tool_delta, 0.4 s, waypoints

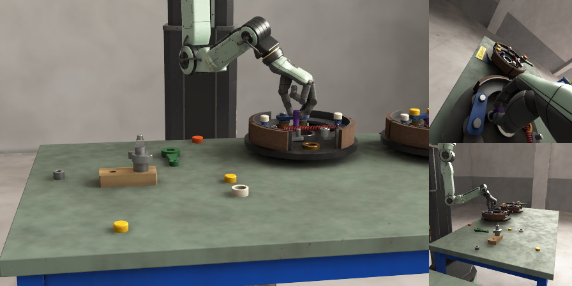R 241 421 1938, 0 100 0, 98 0 -19, 11, tips 20 41 148, 31 70 150, 7 72 150, -14 52 68. Base. Camera 1349, 0 26 97, 100 0 0

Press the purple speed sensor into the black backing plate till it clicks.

R500500510499499500490t503529488i497484494m500484492r500499501 B500500500
